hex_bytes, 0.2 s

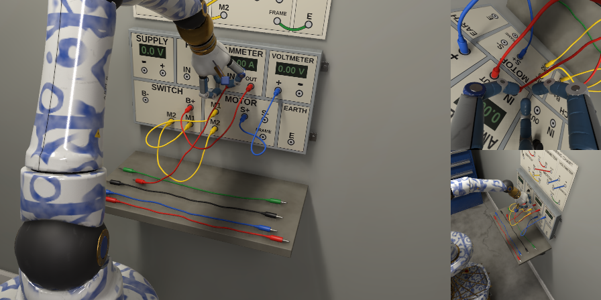R 11 358 1004, 31 80 51, -95 23 21, 23, tips 0 -20 133, 17 10 132, -16 9 133. Base. Camera 1456, 2 47 88, 100 -5 0

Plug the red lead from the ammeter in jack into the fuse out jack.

8F88236DD8078327EDD748008187FE7F27FC7FC800800800800800800
